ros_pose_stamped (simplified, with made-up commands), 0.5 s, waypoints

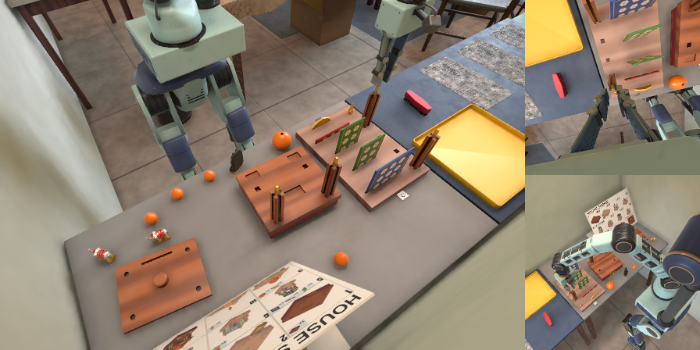R 432 367 174, 0 0 -100, 0 -100 0, 19. Base. Camera 804 -210 629, -50 29 -81, 54 84 -4
pose: {position: {x: 0.4320, y: 0.3666, z: 0.1736}, orientation: {x: 1.000, y: -0.001, z: -0.002, w: 0.000}}
gripper: {position: 0.0195}
base: {forward: 0.0000, left: 0.0000, turn_left: 0.000}

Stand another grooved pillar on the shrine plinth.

pose: {position: {x: 0.4322, y: 0.3668, z: 0.1390}, orientation: {x: 1.000, y: -0.001, z: -0.001, w: 0.000}}
